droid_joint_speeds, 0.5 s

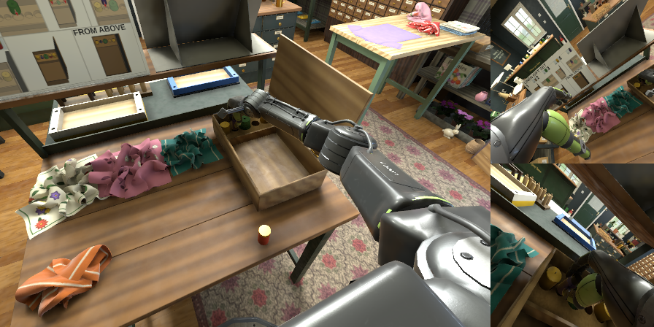R joints 64 29 -65 47 44 -33 28, 742 -282 77, 26 -1 -96, 96 -1 27, 20, tips 15 27 124, 24 60 125, 6 62 125, -10 43 56, -22 42 51. L joints 127 10 -81 55 84 -98 45, 553 64 557, 0 0 -100, -100 0 0, 96, tips 15 12 123, 21 -106 124, 4 -106 125, -13 -107 122, -28 -104 102. Torso joints 436. Base. Head -25 48. Camera 97 -20 607, 60 -29 -74, -42 -91 1

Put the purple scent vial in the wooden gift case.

[-0.03, -0.04, 0.00, -0.07, 0.00, 0.06, -0.02, 0.95, 0.000, 0.000, 0.000, 0.000, 0.000, 0.000, 0.000, 0.000, 0.000, 0.000, 0.000, 0.000, 0.000, 0.000, 0.000, 0.00, 0.00, 0.00, 0.00, 0.00, 0.00, 0.00, 0.00, 0.000, 0.000, 0.000, 0.000, 0.000, 0.000, 0.000, 0.000, 0.000, 0.000, 0.000, 0.000, 0.000, 0.000, 0.000, 0.000, 0.000, 0.000, 0.000, 0.00, 0.00]
